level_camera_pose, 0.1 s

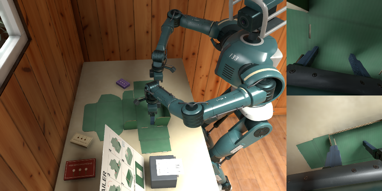R 64 933 1068, -2 100 0, 6 0 -100, 0. L 29 1008 901, -1 100 0, -5 0 100, 86. Base. Camera 1023, -1 69 73, 100 2 0
R516733517498600500506500400000 L507752475499600500495500600086 B500500500

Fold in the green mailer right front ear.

R515737517500600500506500400000 L508756475500600498495502600086
